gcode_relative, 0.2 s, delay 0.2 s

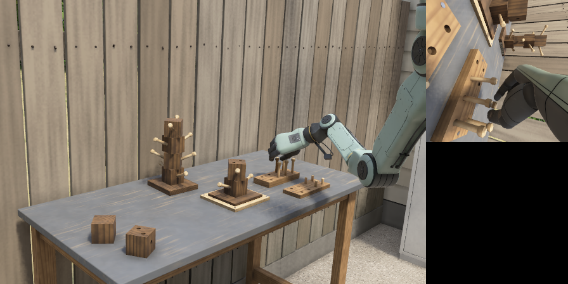R 769 -161 85, 73 -23 -64, 31 95 1, 13, tips 20 34 149, 21 79 150, 8 53 90, -13 48 79. Camera -493 1048 569, 79 -56 -24, -57 -82 4

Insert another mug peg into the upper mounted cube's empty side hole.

G91 G1 X-0.7 Y0.6 Z-1.1 A0.0 B0.0 C0.0 S7.5
M100 (thumb) 0.1 5.2 0.0
M100 (index) 0.1 -4.8 0.1
